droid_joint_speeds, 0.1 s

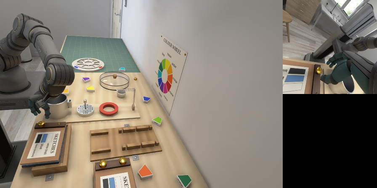R joints 30 44 -38 71 8 106 151, 264 -343 912, 0 -1 -100, -79 61 -1, 34, tips 13 16 105, 20 62 105, 5 63 106. Torso joints 467. Base. Camera 437 -879 1350, 29 79 -54, 95 -27 13

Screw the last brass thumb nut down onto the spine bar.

[-0.73, -0.61, 0.14, 0.79, -0.94, -0.80, -0.88, 0.59, 0.000, 0.000, 0.000, 0.000, 0.000, 0.000, 0.000, 0.000, 0.000, 0.000, 0.000, 0.000, 0.00]
